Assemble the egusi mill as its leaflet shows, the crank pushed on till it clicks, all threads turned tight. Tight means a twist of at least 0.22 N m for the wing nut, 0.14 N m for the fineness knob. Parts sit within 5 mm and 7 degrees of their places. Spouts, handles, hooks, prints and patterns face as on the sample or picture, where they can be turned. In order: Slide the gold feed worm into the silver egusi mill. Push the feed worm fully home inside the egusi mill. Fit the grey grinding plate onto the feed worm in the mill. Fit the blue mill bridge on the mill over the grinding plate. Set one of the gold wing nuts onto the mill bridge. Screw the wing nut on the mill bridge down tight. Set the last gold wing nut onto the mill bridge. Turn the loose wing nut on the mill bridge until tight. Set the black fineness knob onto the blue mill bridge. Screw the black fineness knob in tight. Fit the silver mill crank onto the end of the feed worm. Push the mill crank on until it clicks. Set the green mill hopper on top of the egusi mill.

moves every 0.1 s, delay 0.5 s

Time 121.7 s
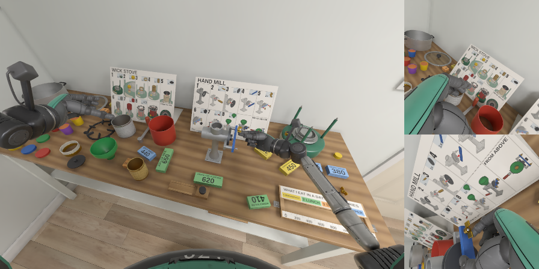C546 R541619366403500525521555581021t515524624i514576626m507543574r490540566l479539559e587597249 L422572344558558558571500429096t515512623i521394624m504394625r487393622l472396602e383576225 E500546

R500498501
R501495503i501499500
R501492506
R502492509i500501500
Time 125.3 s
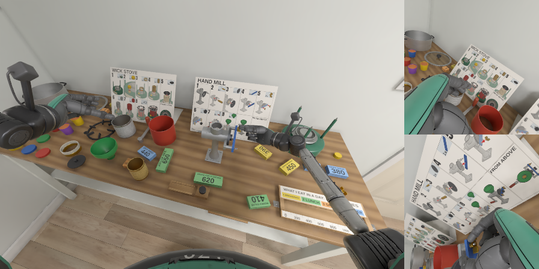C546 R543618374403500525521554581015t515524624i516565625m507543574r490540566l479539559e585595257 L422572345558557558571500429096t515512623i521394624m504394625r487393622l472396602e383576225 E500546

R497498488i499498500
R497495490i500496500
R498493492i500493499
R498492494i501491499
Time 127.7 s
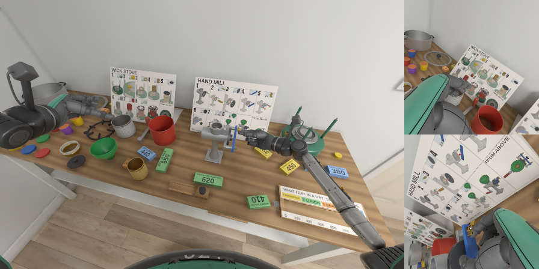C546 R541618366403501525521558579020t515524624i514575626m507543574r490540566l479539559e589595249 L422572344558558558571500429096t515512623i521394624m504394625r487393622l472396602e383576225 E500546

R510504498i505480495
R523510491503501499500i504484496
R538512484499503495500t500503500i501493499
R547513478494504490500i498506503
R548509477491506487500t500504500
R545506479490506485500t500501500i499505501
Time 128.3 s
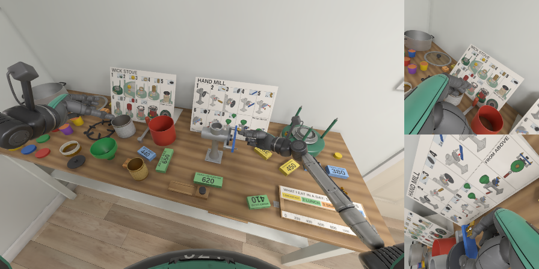C546 R541618366403501525521557579018t515524624i514571626m507543574r490540566l479539559e588596250 L422572344558558558571500429096t515512623i521394624m504394625r487393622l472396602e383576225 E500546

R541506480489506485500t500504499i500497499
R539505480489506485500t499502500i499501500
R539506480489506485500t500504499i500497499
R539505481489506484500t501507498i501493498m500500497r500500498l500501498
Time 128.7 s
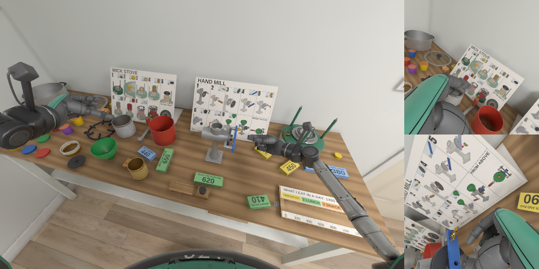C546 R551622363404505527525556579011t515525624i517558623m507543574r490540566l479539559e594594244 L422572345558557558571500429096t515512623i521394624m504394625r487393622l472396602e383576225 E500546

R540505481489506484500t501511497i502489497r500500497l501500497
R539505481489506485500m500500497l501500497e520471493
R539506481489506485500t499494502i498509502m499500500r500500499l501500500
R538506482489507485500i498511503m499500502r500500502l500500502
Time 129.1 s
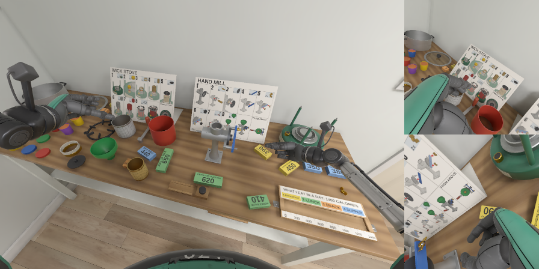C546 R571626354411531534545560566008t515529624i516562625m507543574r490540566l479539559e607584236 L422572345558557558571500429096t515512623i521394624m504394625r487393622l472396602e383576225 E500546

R538506482489507484500m500500502
R538506481489506485500m500500502l500500502
R539506481489506485500m500500502r500500501
R538506481488506485500l500500501
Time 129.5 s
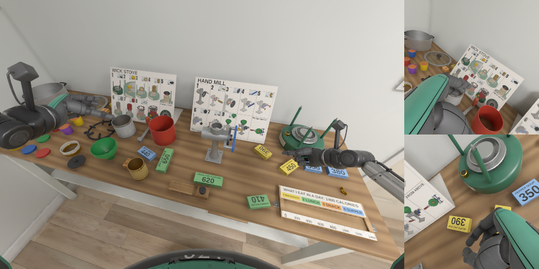C546 R585628347421551535561558554000t516537622i517554622m507543571r490540564l479539557e616572232 L422572345558557558571500429096t515512623i521394624m504394625r487393622l472396602e383576225 E500546

R538506482488506484500
R538507482489506484500
R537507482489507484500
R537507482489507485500
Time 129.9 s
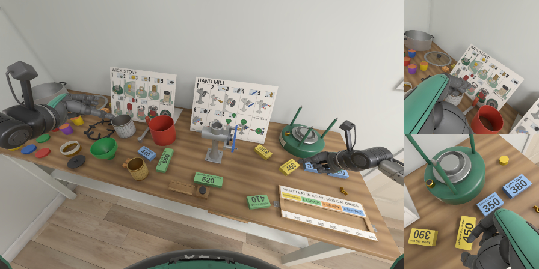C546 R601631339438571533577550539008t515530624i515563625m506543573r491540565l479539558e621563231 L422571345558557558571500429096t515512623i521394624m504394625r487393622l472396602e383576225 E500546

R538507483489506485500
R538507483489506485500
R536507484489506485500
R533507484490506485500
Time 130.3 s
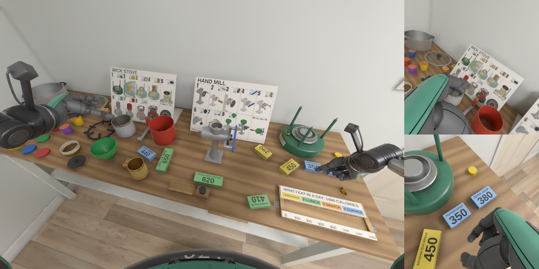C546 R617634332457587525589537525009t515529624i515564625m506543574r491540566l479539560e623558232 L422571345558557558571500429096t515512623i521394624m504394625r487393622l472396602e383576225 E500546

R528506487491505488500
R521505490493504491500
R513502494496502494500
R505501497
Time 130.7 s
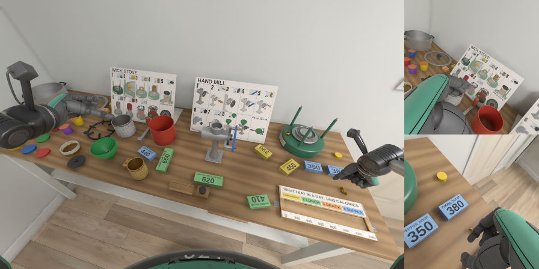C546 R635638324480597513598518511009t515529624i515564625m506543574r491540566l479539560e623558234 L422572345558557558571500429096t515512623i521394624m504394625r487393622l472396602e383576225 E500546

hold
hold
hold
R500506501
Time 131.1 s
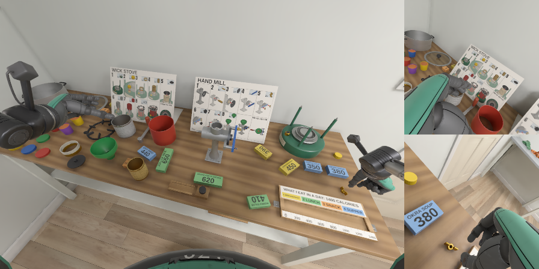C546 R647640318497600501600503502009t515529624i515564625m506543574r491540566l479539560e621561236 L422572344558557558571500429096t515512623i521394624m504394625r487393622l472396602e383576225 E500546

R500513502500499500500
R499522502500498500500
R498526502500497500500
R499526501
R500522501
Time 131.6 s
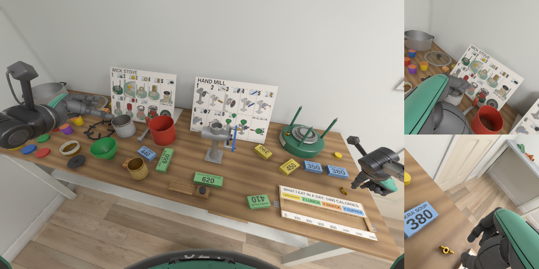C546 R649640317500600500600500502009t515529624i515564625m506543574r491540566l479539560e621562236 L422572345558557558571500429096t515512623i521394624m504394625r487393622l472396602e383576225 E500546

R500516501
R499512500
R500506500
hold
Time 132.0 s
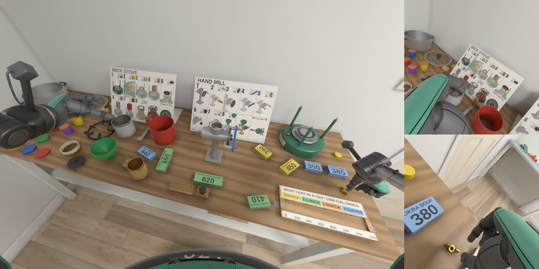C546 R649646317500600500600500503009t515529624i515564625m506543574r491540566l479539560e618567237 L422572345558557558571500429096t515512623i521394624m504394625r487393622l472396602e383576225 E500546

hold
hold
R500500500
R500502500500498499500
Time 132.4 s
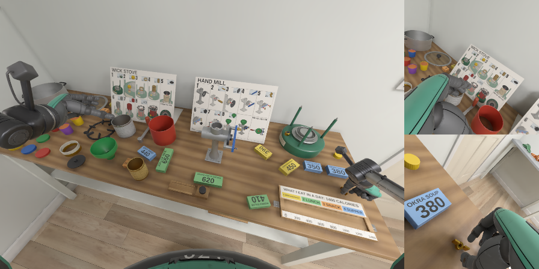C546 R649655318500600500600500505009t515529624i515564625m506543574r491540566l479539560e615572239 L422572344558557558571500429096t515512623i521394624m504394625r487393622l472396602e383576225 E500546

R500504500
R500506499
R500505500
R500505500
R500500500
Ri500502501
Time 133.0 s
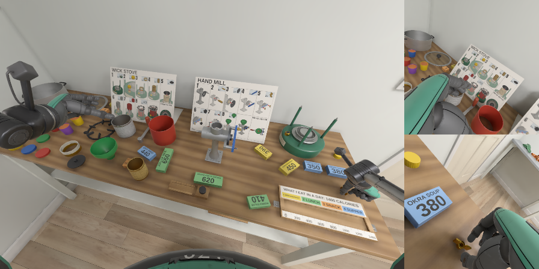C546 R649656318500600500600500505009t515529624i515564625m506543574r491540566l479539560e615573239 L422572345558557558571500429096t515512623i521394624m504394625r487393622l472396602e383576225 E500546

hold
R500500500
hold
hold
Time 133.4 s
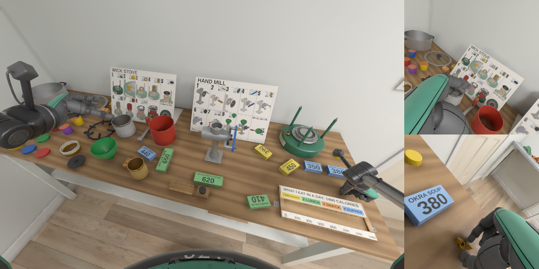C546 R649658318501600500600499506009t515529624i515563625m506543574r491540566l479539560e615574239 L422572345558557558571500429096t515512623i521394624m504394625r487393622l472396602e383576225 E500546

R500499500500500501500i500499499
R500498499t500504499i500494498m500500499l500500499
R500498499t501508498i501490497m500500497r500500498l500500498
Rt501512497i501488497r500500497l501500497
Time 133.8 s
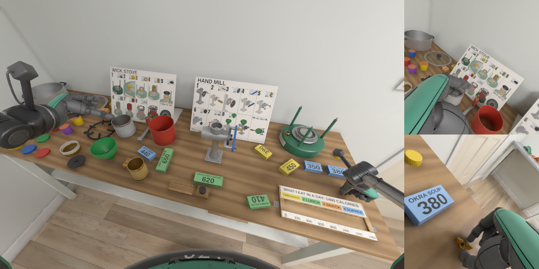C546 R649657318501600500600499506010t515529624i515564626m506543574r491540566l479539560e615573239 L422572345558557558571500429096t515512623i521394624m504394625r487393622l472396602e383576225 E500546

Rt500498501i500503501m500500501r499500501l500500501
Rt499498502i499503502
Rr500501502
Rt501505499i501495499m500500498r500501498l500500499
Rt500502500i500500501m500500501r500501500l501500500
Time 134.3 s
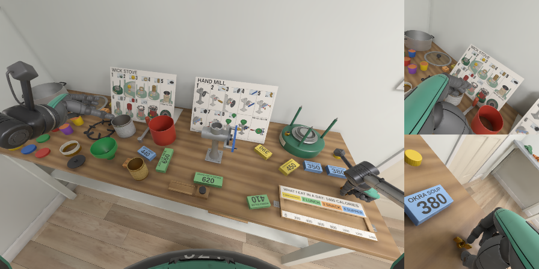C546 R649657317500600500600500506004t515533623i516559624m506543573r491540565l479539559e615573238 L422571344558557558571500429096t515512623i521394624m504394625r487393622l472396602e383576225 E500546

Rt500504500i500498501m500500501r500500501
Ri500499501l500500501
Rt500503501i501495500
Rt500503501i501494500
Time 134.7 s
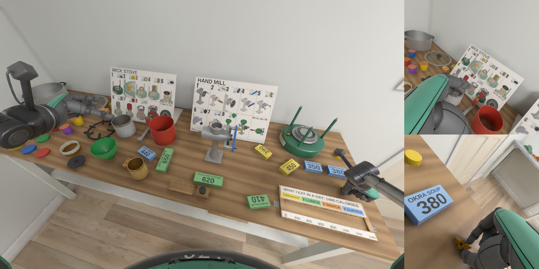C546 R649657317500600500600500506002t515534624i516559625m506543574r490540566l478539560e615573238 L422572345558557558571500429096t515512623i521394624m504394625r487393622l472396602e383576225 E500546

Rt500504500i500497500
Rt500504498i500495498m500500499r500500499
Rt501509496i501491496m500500497r500500497l501500498
Rt502513494i503487494
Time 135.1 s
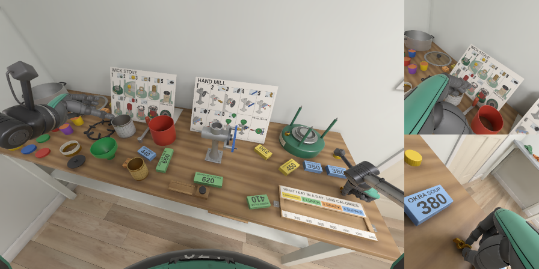C546 R649657317500600500600500506000t515538624i516556626m506543574r490540566l479539560e615573238 L422571345558557558571500429096t515512623i521394624m504394625r487393622l472396602e383576225 E500546

Ri502488495m500500497r500500497l501500497
Rt501512496m500500497r500500497
Ri501487495m500500497r500500497l501500497
Rm500500497r500500497
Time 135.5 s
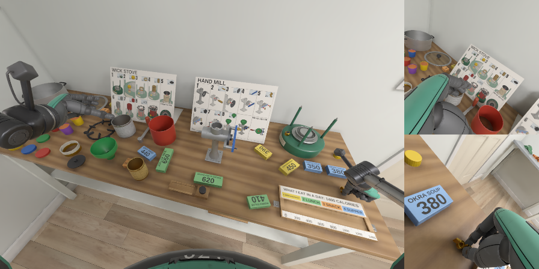C546 R649657317500600500600500506000t515539625i516554626m506543574r490540566l478539560e615573238 L422571345558557558571500429096t515512623i521394624m504394625r487393622l472396602e383576225 E500546

hold
Rt502512496m500500497r500500497l500500498
R500495500
R500488500500501500500m500500497l500501498
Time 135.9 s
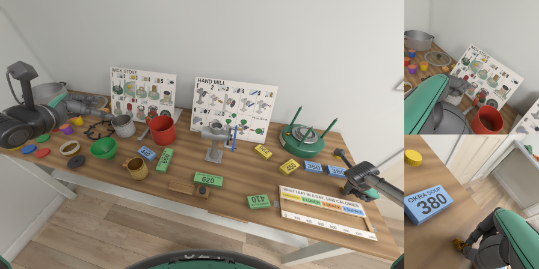C546 R649657317500600500600500506000t515540624i516553625m506544570r490540562l479539557e615573238 L422572345558557558571500429096t515512623i521394624m504394625r487393622l472396602e383576225 E500546

R496478500502500502500m500500497r500501498
R489471501504499505500
R479470503506497509500i502488495m500501498l500501499
R470476506508496513500r499501499
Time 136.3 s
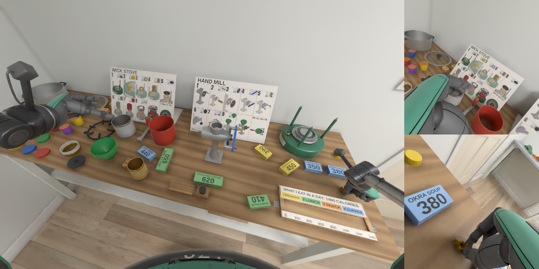C546 R649657317500600500600500506000t515540624i516553625m506544567r490540560l479539554e615573238 L422571345558557558571500429096t515512623i521394624m504394625r487393622l472396602e383576225 E500546

R463484507509495515500
R462488508510494516500e509476491
R462490508511494516500r500502499l500501499
R463491508511494517500
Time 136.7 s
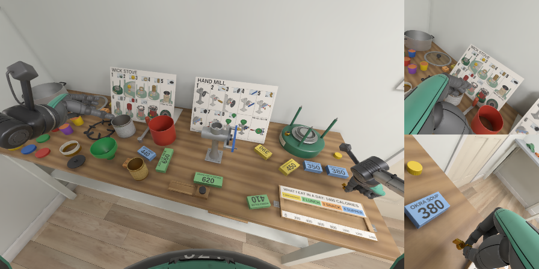C546 R646648318496600504600504507000t515540624i516553625m506544563r491541557l479540552e618567235 L422572344558557558571500429096t515512623i521394624m504394625r487393622l472396602e383576225 E500546

R462492508511494517500
R463492508511494516500
R463492508511494516500
R463492508510494516500
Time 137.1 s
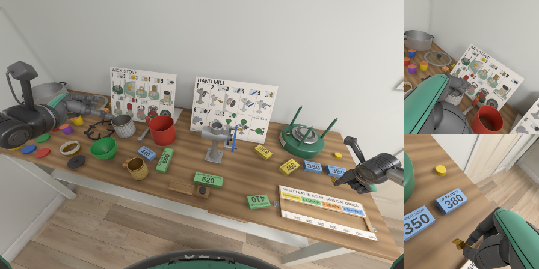C546 R630641321476596515596522516000t515540624i516553625m506545563r490541556l479541551e623558231 L422571345558557558571500429096t515512623i521394624m504394625r487393622l472396602e383576225 E500546

R462492509510494516500e497508492
R462493509511494516500e496510494
R462493509511494516500e496510495
R462493509511494516500
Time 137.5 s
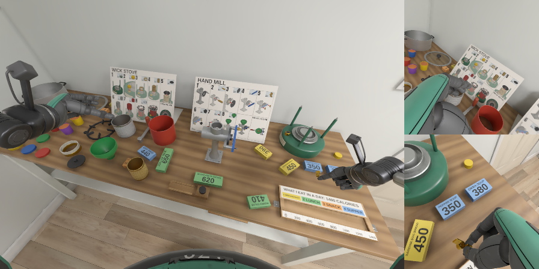C546 R614638325454585526588539529000t515540624i516553625m506545563r490543556l478542551e624553228 L422571345558557558571500429096t515512623i521394624m504394625r487393622l472396602e383576225 E500546

R461493510511494516500
R461493510511494516500
R461493510511494516500
R461493509511494516500
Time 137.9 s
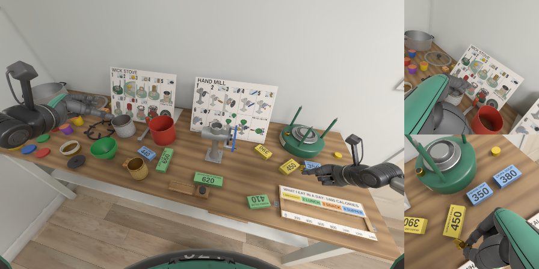C546 R598634329435569532575551542000t515540624i516553625m506545563r490543556l478542551e623557224 L422571345558557558571500429096t515512623i521394624m504394625r487393622l472396602e383576225 E500546

R461494509510494516500
R461494510510494516500
R460494510511494516500
R458493511511494516500
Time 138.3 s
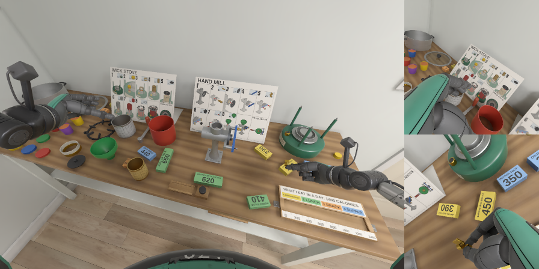C546 R582631333419548534558559556000t515540624i516553625m506545563r490543556l478542551e620563223 L422572345558558558571500429096t515512623i521394624m504394625r487393622l472396602e383576225 E500546

R457493512510494514500
R457494513509495512500
R463496512506497508500
R473498510503499504500
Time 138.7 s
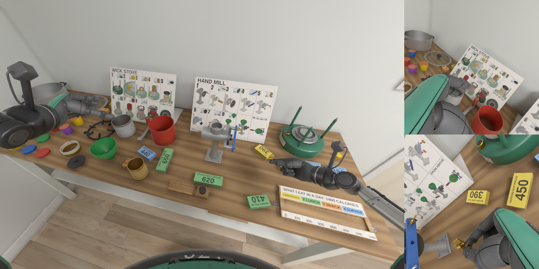C546 R566628337408524532540561569000t515540624i516553625m506545563r490543556l478542551e613575223 L422572345558557558571500429096t515512623i521394624m504394625r487393622l472396602e383576225 E500546

R485499506
R494501502
R499500500
hold
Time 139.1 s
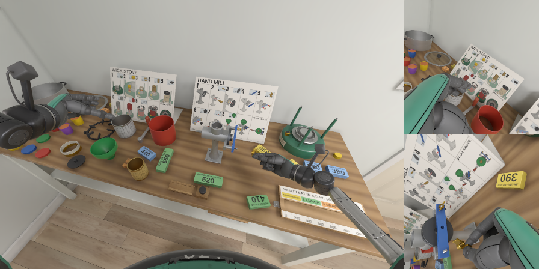C546 R549625341404502526523557579000t515540624i516553625m506545563r490543556l478542551e600591225 L422572345558558558571500429096t515512623i521394624m504394625r487393622l472396602e383576225 E500546

hold
R495501501499502498500
R490501502499504497500
R488501502499505496500
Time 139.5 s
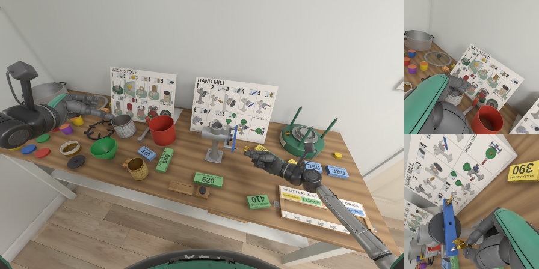C546 R543624343403500526522556580000t515540624i516553625m506545563r490543556l478542551e596594228 L422572345558557558571500429096t515512623i521394624m504394625r487393622l472396602e383576225 E500546

R489500501499505497500e511492504
R493500500e509493504
Rt503513496i502488496
hold
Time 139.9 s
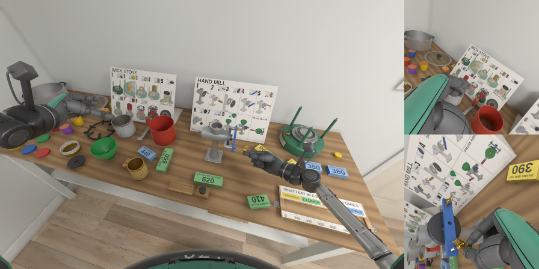C546 R542625344404502528524556579000t515540624i516553625m506545563r490543556l478542551e596594228 L422572345558557558571500429096t515512623i521394624m504394625r487393622l472396602e383576225 E500546

hold
hold
R499499501
R497499501
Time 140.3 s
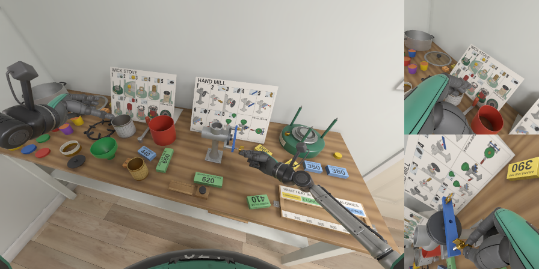C546 R539625344406505533530556577000t515540624i516553625m506545563r490543556l478542551e600591230 L422572345558557558571500429096t515512623i521394624m504394625r487393622l472396602e383576225 E500546

R495499502
R495499501
R495499501
R494499501
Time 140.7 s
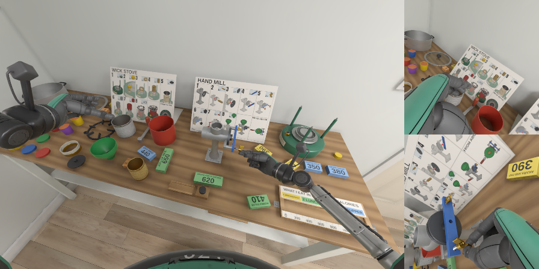C546 R539625344406505533530556577000t515541624i516554626m506545563r490543556l478542551e600591230 L422572345558557558571500429096t515512623i521394624m504394625r487393622l472396602e383576225 E500546

R500500500
hold
hold
hold
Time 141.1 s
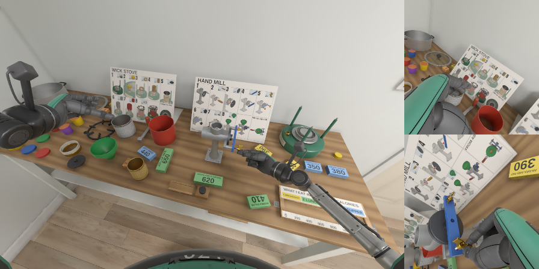C546 R537625345406505533530556577000t515541624i516554626m506545563r490543556l478542551e600591231 L422572345558557558571500429096t515512623i521394624m504394625r487393622l472396602e383576225 E500546

hold
hold
R500499500
R499499500
